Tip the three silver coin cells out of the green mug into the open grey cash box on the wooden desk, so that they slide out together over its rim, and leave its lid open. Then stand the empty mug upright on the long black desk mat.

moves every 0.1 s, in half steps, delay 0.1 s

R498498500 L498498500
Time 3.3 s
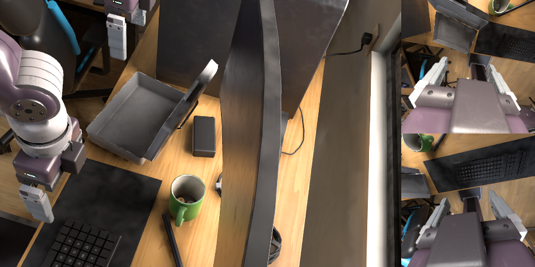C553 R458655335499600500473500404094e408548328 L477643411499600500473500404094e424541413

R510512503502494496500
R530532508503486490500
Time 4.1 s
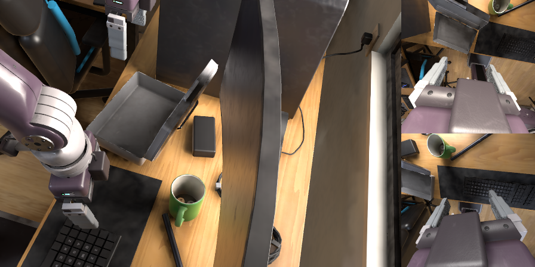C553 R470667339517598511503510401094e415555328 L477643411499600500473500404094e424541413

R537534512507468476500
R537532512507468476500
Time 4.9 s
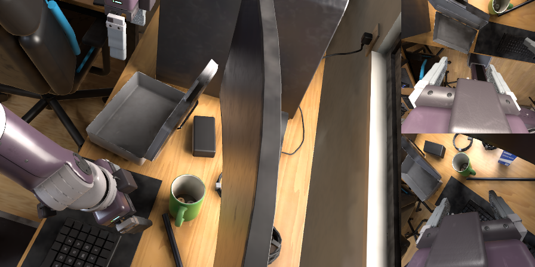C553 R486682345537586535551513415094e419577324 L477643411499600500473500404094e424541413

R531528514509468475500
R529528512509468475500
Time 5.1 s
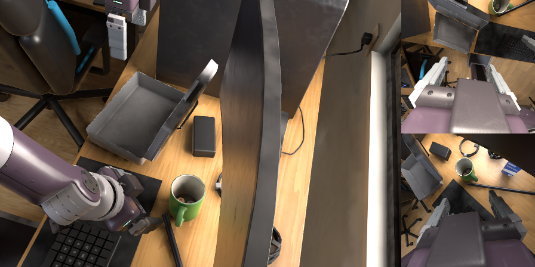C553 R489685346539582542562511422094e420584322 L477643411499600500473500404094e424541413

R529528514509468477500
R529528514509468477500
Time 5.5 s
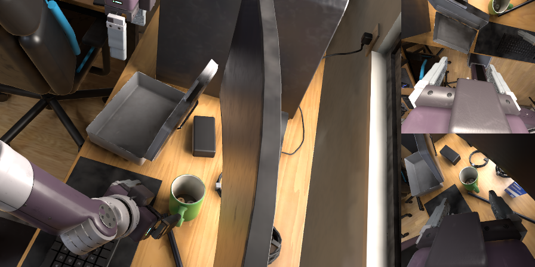C553 R496692350540572557579504439094e423599319 L477643411499600500473500404094e424541413

R527532514503488488500
R512514507
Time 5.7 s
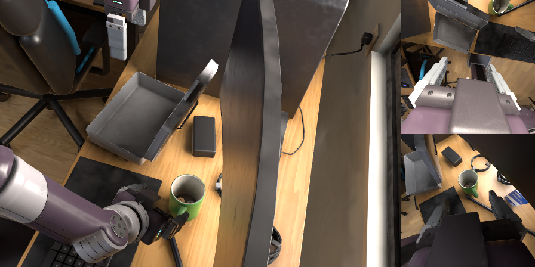C553 R500696352540569560583501444094e426606319 L477643411499600500473500404094e424541413

hold
hold
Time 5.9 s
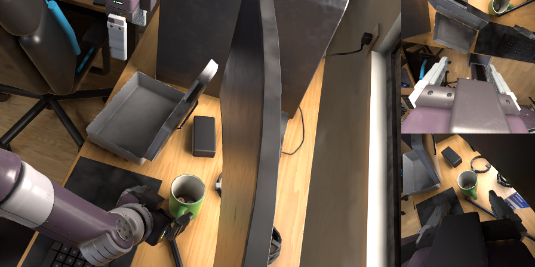C553 R501697352540569561584500445094e427609319 L477643411499600500473500404094e424541413

hold
hold
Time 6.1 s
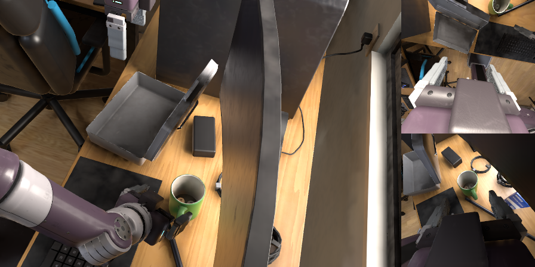C553 R501697352540568561583500445094e427609319 L477643411499600500473500404094e424541413

hold
hold
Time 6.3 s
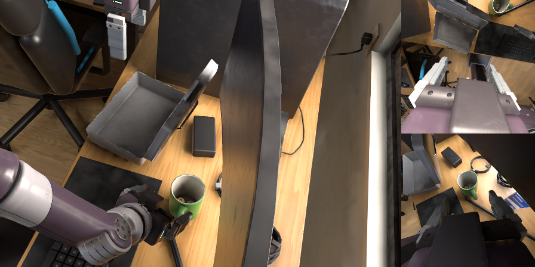C553 R501697352540568561583500445094e427609319 L477643411499600500473500404094e424541413

R498496498
hold
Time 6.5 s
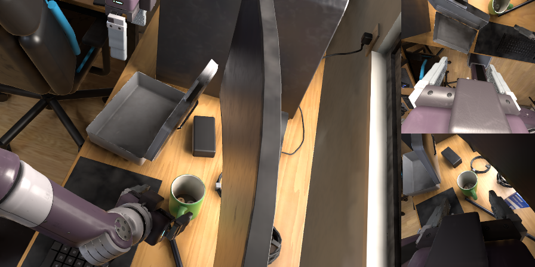C553 R501697352540568561583500445094e427609319 L477643411499600500473500404094e424541413

hold
R498498500
R498504500 L498504500
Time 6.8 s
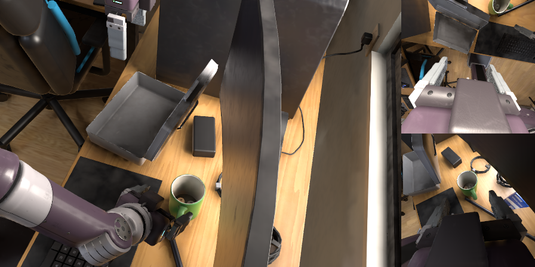C553 R501697352540568561583500445094e427609319 L477643411499600500473500404094e424541413

R498518500e502522500 L496518500e502520500
R498534500e500540500 L496534498e500536500
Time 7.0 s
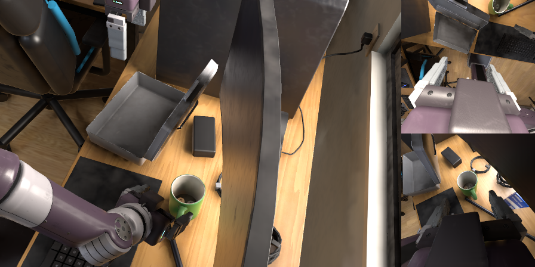C553 R501697352540568561583500445094e427610319 L477644411499600500473500404094e424541413

R498546500e500550500 L498546498e502546500
R498548500e502552498 L498548500e506546500
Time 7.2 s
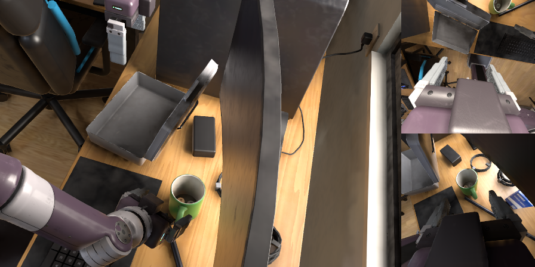C553 R501701352540568561583500445094e427614319 L477647411499600500473500404094e424545413

R498544500e502548498 L498546500e504544500
R498534500e502540498 L496536500e498542500
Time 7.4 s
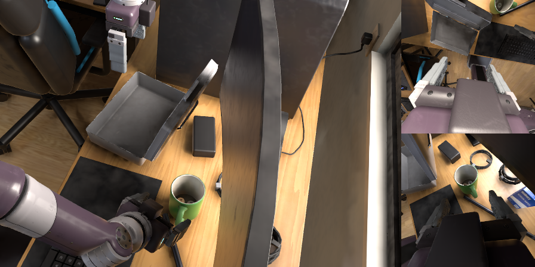C553 R501706352540568561583500445094e427619319 L477653411499600500473500404094e425550413

R496520500e500526498 L496520500e494532500
R496506500
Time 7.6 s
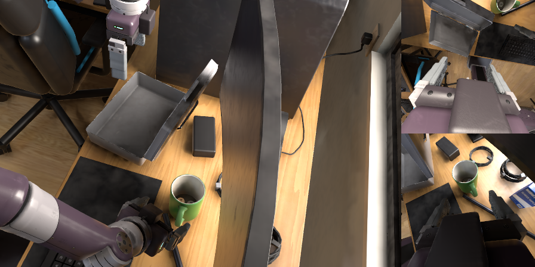C553 R501711352540568561583500445094e427623319 L477657411499600500473500404094e425554413

hold
hold
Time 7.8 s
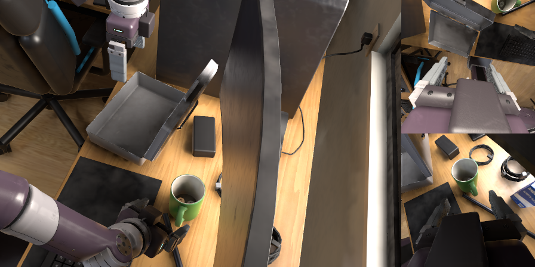C553 R501711352540568561583500445094e427624319 L477658411499600500473500404094e424556413

hold
hold
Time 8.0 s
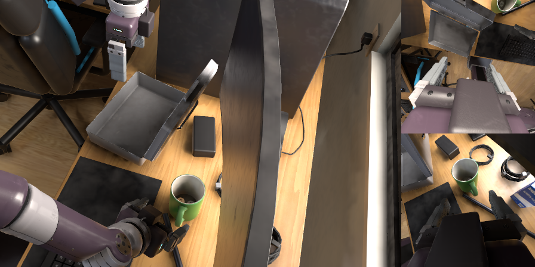C553 R501711352540568561583500445094e427624319 L477658411499600500473500404094e424556413

R511514517
R522532535
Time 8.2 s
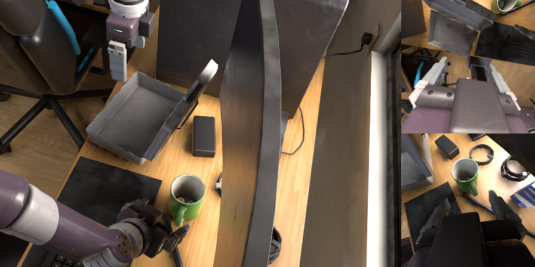C553 R501712352540568561583500445094e427624319 L477658411499600500473500404094e424556413

R531550550
R535558552
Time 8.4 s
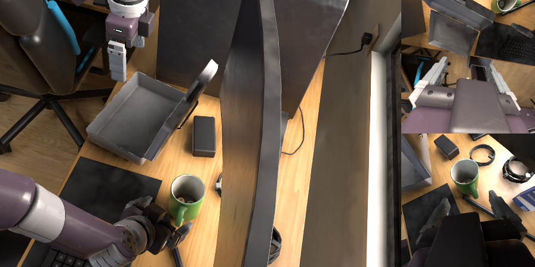C553 R503715356540568561584500445094e429628321 L477658411499600500473500404094e424556413

R531558552
R527550546
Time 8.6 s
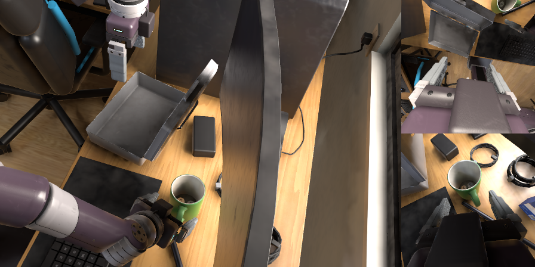C553 R507721361540569561584500445094e431636324 L477658411499600500473500404094e424556413

R522538535
R515528525
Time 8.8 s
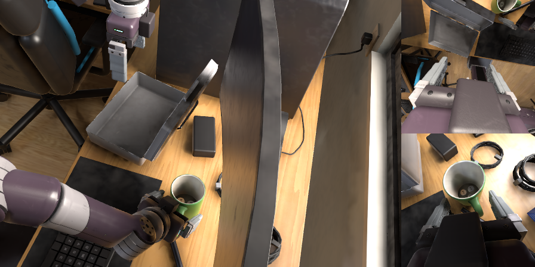C553 R510727366540569561584500445094e433644327 L477658411499600500473500404094e424556413

R507514512
R502504504
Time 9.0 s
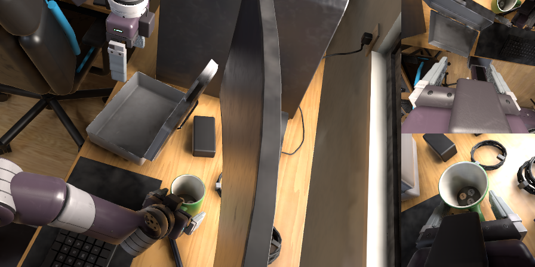C553 R512730369540569561584500445094e434648329 L477658411499600500473500404094e424556413

hold
R498498500502500500460
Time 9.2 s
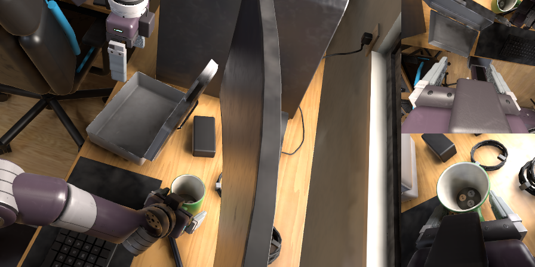C553 R513731370540569561584500445094e434650329 L477658411499600500473500404094e424556413

R498496500502500500460
R498498498500500500460
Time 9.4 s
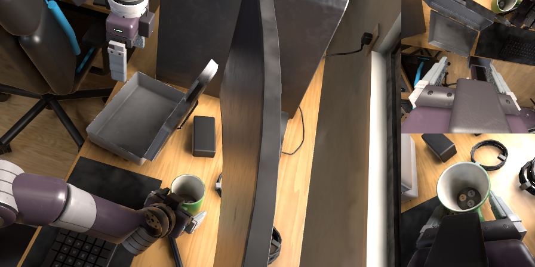C553 R513731370540568561584500445080e434650329 L477658411499600500473500404094e424556413

R498498498500500500490
R498498498500500500490
